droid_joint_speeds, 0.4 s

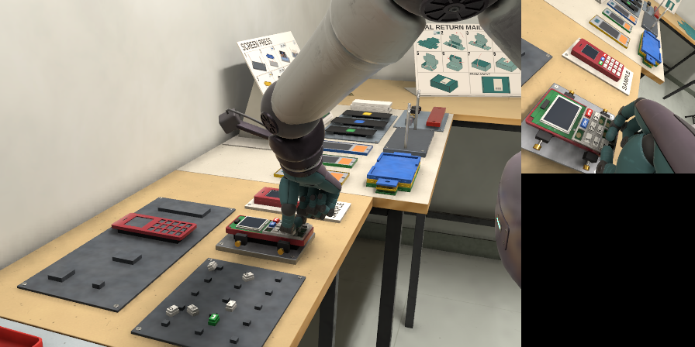R joints -60 70 -67 119 51 38 65, 430 -54 31, 8 8 -99, -9 -99 -9, 2, tips 18 34 106, 19 57 108, 6 45 63, -10 42 56, -22 42 51. Torso joints 684. Base. Camera 195 695 385, 35 -88 -31, -93 -37 1

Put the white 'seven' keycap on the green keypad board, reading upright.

[-0.09, 0.22, -0.07, -0.17, -0.21, 0.27, 0.21, 1.00, 0.000, 0.000, 0.000, 0.000, 0.000, 0.000, 0.000, 0.000, 0.000, 0.000, 0.000, 0.000, 0.000, 0.000, 0.000, 0.000, 0.000, 0.000, 0.000]
